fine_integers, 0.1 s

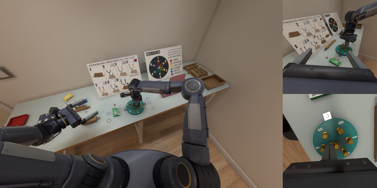R 482 39 41, 1 0 -100, 99 16 1, 0. L 367 301 203, 77 -59 -24, -63 -77 -12, 110. Base. Camera 52 1 673, 66 -1 -75, -1 -100 0
48207,3904,4133,20375,23864,69,0,36748,30064,20343,20766,-8527,17036,11000,0,0,0

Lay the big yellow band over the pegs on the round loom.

48300,3091,4164,21441,23001,-43,301,36736,30048,20353,20760,-8544,17061,11000,0,-4,-2
